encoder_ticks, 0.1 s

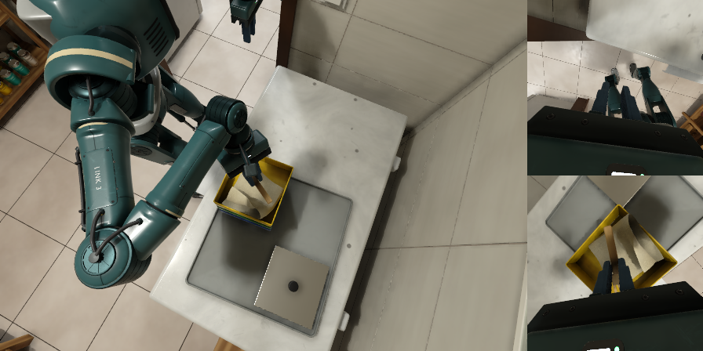R joints 87 85 -85 140 -110 101 113, 325 -373 178, 20 -34 -92, -87 -49 -1, 13. L joints 89 27 -78 118 95 -100 64, 347 56 208, 0 -1 -100, -46 -89 1, 22. Torso joints 434. Base. Camera 320 -553 779, 4 30 -95, 100 -10 2
3043,3021,1082,3645,800,3198,3336,13,3065,2357,1159,3395,3129,912,2780,22,434,0,0,2048

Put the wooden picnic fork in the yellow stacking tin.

3014,3060,1067,3673,748,3126,3226,0,3065,2357,1159,3394,3129,912,2779,22,434,0,0,2048
